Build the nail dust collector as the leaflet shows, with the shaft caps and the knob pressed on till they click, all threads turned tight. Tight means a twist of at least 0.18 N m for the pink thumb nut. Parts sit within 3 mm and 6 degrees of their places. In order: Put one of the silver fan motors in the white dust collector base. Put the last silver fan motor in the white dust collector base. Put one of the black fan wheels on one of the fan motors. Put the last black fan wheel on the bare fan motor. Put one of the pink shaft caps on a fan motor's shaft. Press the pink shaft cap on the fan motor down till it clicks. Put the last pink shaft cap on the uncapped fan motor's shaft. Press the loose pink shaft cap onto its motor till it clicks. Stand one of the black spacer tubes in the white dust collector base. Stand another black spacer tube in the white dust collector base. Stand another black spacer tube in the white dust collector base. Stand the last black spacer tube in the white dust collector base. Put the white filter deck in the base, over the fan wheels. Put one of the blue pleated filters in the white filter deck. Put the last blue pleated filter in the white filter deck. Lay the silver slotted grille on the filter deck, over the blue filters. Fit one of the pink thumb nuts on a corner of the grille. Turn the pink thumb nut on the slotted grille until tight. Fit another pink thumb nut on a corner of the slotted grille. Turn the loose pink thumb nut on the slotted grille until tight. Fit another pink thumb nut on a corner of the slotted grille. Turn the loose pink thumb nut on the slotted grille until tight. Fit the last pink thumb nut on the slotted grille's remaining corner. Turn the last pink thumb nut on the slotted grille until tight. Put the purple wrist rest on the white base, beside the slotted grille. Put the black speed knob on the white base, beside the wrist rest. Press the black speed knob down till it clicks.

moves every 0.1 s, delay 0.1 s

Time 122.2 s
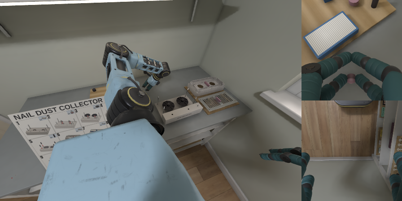C549 R586576253500600500470500595112t519434631i519566631m481566631r481434631e586532177 L489631400449585517533501594000t519506630i519493630m481486631r481512631e460549352 E572549

L497512500488500463500
L497510500491500471500
L498507500495500482500
hold
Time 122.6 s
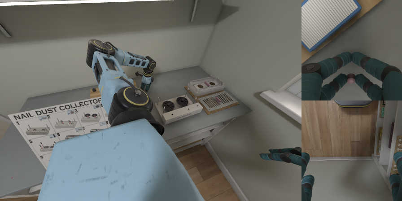C549 R586576253500600500470500595112t519434631i519566631m481566631r481434631e586532177 L489636400493600502534501594000t519506630i519493630m481486631r481512631e449546346 E572549

hold
hold
L499499499500500499500
hold
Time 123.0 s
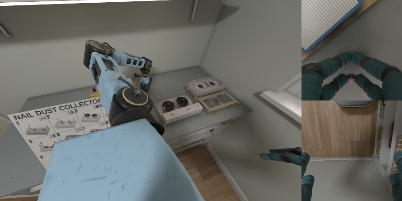C549 R586576253500600500470500595112t519434631i519566631m481566631r481434631e586532177 L489636400497600501534500594000t519506630i519493630m481486631r481512631e448546346 E572549

hold
hold
L500503499
L500506499
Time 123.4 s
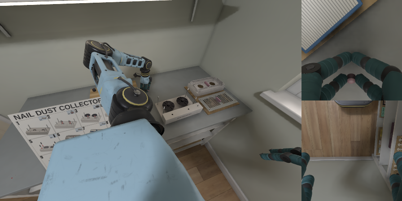C549 R586576253500600500470500595112t519434631i519566631m481566631r481434631e586532177 L489637400498600501534500594000t519506630i519493630m481486631r481512631e448546346 E572549

L500509499
L499510499
L499509499
L499506499
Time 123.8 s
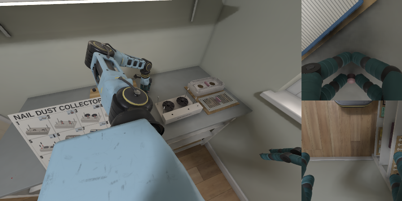C549 R586576253500600500470500595112t519434631i519566631m481566631r481434631e586532176 L489640400498600501534500594000t519506630i519493630m481486631r481512631e449546346 E572549

hold
hold
hold
L500500499t500500499i500501499m500504498r500497498
Lt500506500i500495500m500499499r500502499
